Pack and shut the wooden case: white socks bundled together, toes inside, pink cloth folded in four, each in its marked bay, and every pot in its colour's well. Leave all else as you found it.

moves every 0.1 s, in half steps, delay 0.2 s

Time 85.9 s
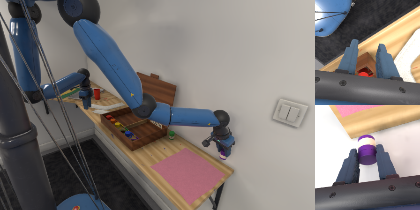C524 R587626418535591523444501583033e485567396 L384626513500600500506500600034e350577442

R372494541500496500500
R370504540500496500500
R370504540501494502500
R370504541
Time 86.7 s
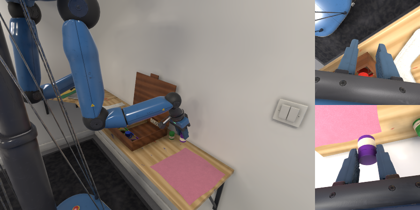C524 R532620436533591525439500579033e438578389 L384626513500600500506500600034e350577442

R370504540500494500500
R370504541
R370504541501496502500
R375508538501494502500
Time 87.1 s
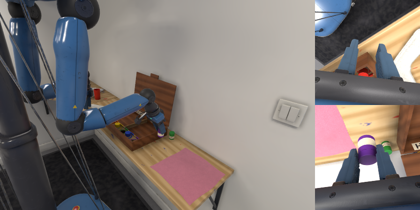C524 R503620445532591525437501577033e426575373 L384626513500600500506500600034e350577442

R381514536503494501500
R410540528
R446572516
R473576509501498502500
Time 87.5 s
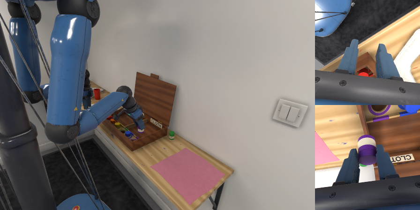C524 R477622453532591527434501576033e434573361 L384626513500600500506500600034e350577442

R491564503
R498538501
R497514499
R497504499
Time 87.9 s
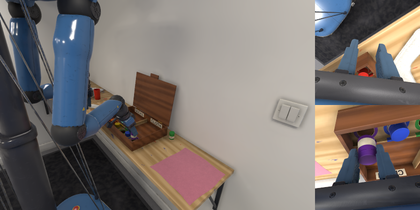C524 R472637454531591527434500575033e436573361 L384626513500600500506500600034e350577442

hold
hold
R500510500498500501500
R500520500
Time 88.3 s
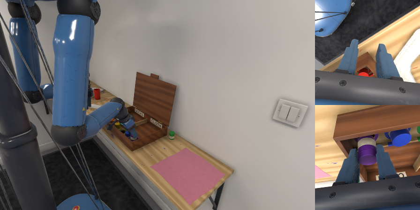C524 R472637454531591527434500575033e436573361 L384626513500600500506500600034e350577442

R500524500
R500526500
R500526500
R500522500500500500510
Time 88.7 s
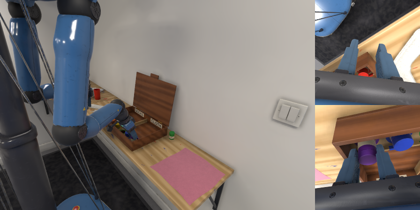C524 R472641454531591527434500575033e436573363 L384626513500600500506500600034e350577442

R500514500500500500509
hold
hold
hold
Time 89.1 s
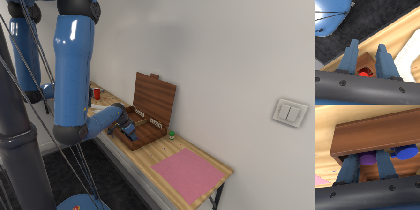C524 R472645454531591527434500575033e436573363 L384626513500600500506500600034e350577442

hold
hold
hold
R500480500
R505458503498496501500
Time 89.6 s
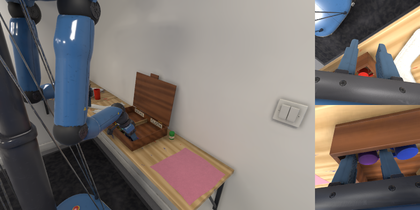C524 R472645454531591527434500575042e436573363 L384626513500600500506500600034e350577442

R532450514494484502503
R563452525489472504506
R589472533482462504500
R603494542482456504509
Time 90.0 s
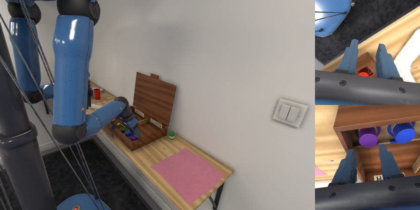C524 R479634457526593526425502566042e433575369 L384626513500600500506500600034e350577442

R609502541483452506500
R608502540483450506504
R608502540485450507500
R606500540487450506503
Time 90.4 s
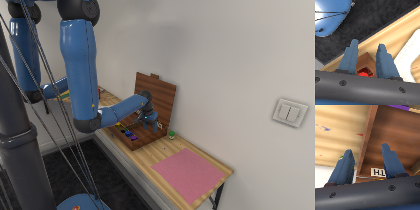C524 R503633466513597520406505535055e444578393 L384626514500600500506500600034e350577442

R601502538491452505500
R589508533494458506500
R558520523495472504500
R529530511498486501500
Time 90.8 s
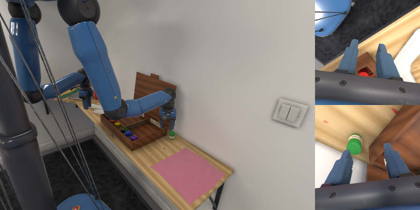C524 R525634474500599516400500499058e466573412 L384626513500600500506500600034e350577442

R509522503
hold
hold
hold
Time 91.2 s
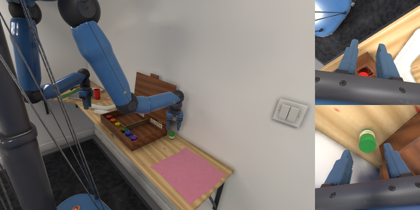C524 R529638476499599515400500493058e470570415 L384626513500600500506500600034e350577442

R500522500
R500542500498500501500
R500546500
R500538500
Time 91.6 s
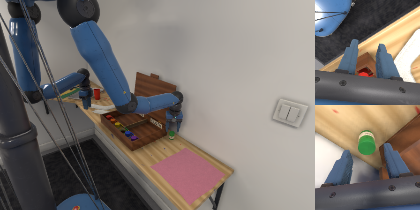C524 R529642476499599514400500493058e471570416 L384626513500600500506500600034e350577442

R500522500
R500508500
hold
R500502500500500500469
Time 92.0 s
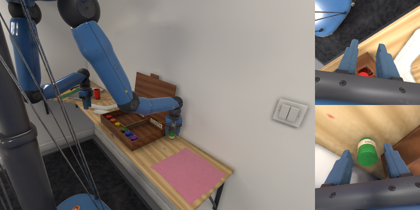C524 R529647476499599514400500493058e472569417 L384626513500600500506500600034e350577442

hold
hold
hold
hold
hold
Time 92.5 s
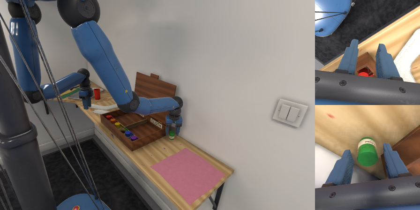C524 R529647476499599514400500493041e472569417 L384626513500600500506500600034e350577442

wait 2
R499502498500500500492
hold
R500502500
hold
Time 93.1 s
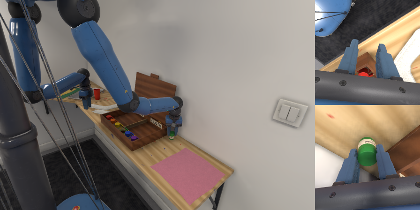C524 R529647476499599514400500493033e472569416 L384626513500600500506500600034e350577442

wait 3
R500480500
R498454501500502500500
R485428501500506500500
R468414500500510500500
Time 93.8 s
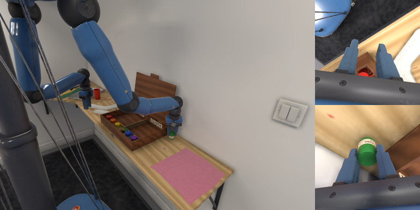C524 R529644476499599514400500493033e471570415 L384626513500600500506500600034e350577442

R433434501498520501500
R399466502498532501500
R383488503498538501500
R379500505498540501500
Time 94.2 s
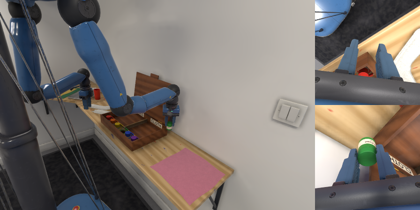C524 R518628476501599514400500506033e460574410 L384626513500600500506500600034e350577442

R379504505500540500500
R380504502501540502500
R380504502501540502500
R381504504501540502500
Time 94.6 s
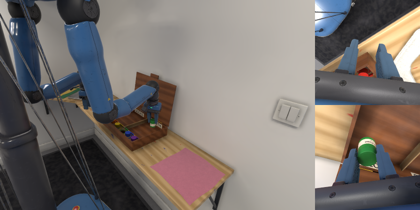C524 R492627477506599512407501536033e447577400 L384626513500600500506500600034e350577442

R379504505502540499500
R381508504502540499500
R398524503503534501500
R418542502503526501500
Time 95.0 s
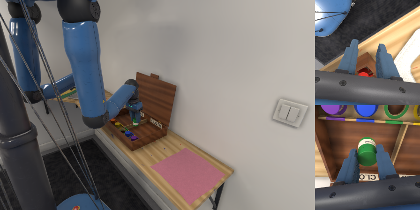C524 R465627478511599511422502563033e443578394 L384626513500600500506500600034e350577442

R452550501501516502500
R484546501
R496528501501502502500
hold
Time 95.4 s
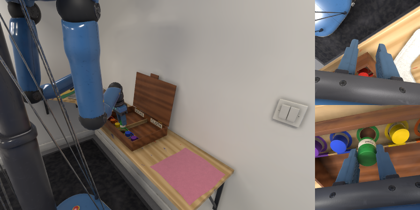C524 R451635478512599509434501575033e443578393 L384626513500600500506500600034e350577442

hold
hold
R500512500500498500500
R500522500
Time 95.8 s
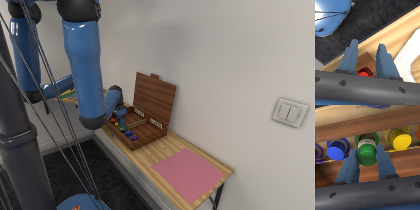C524 R451637478512599510434500575033e443578393 L384626513500600500506500600034e350577442

R500526500
R500526500
R500524500
R500522500500500500510
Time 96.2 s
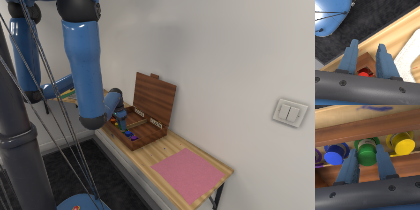C524 R451643479511599510433500575033e443578393 L384626513500600500506500600034e350577442

R500514500502500499509
hold
hold
hold
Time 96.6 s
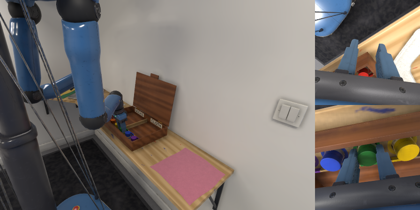C524 R451645478512599510433500575042e443578393 L384626513500600500506500600034e350577442

hold
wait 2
R500476500 L515502489500502500500
R506450506500498500497 L534502476
R530438528500492500500 L554502461
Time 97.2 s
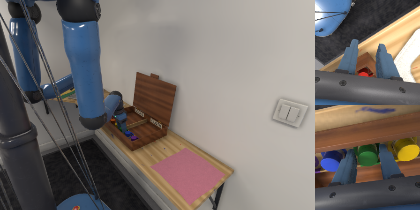C524 R451643479512599510433500575042e443578393 L386626512500600500507500600034e349577442

R555434551500484500500 L571502449
R573446566501478497497 L581502441
R579464573501478497495 L587502439
R564478559501482497500 L584502442499502498500
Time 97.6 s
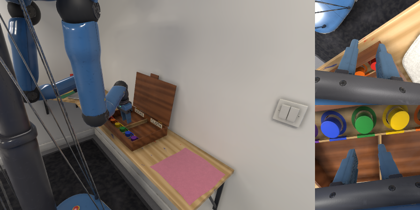C524 R462629488511599513425500567036e444577402 L400626502499600501507500600034e345577444

R542486538501488497500 L575502447
R520494516 L556500458
R505498503 L535500471
L516500484
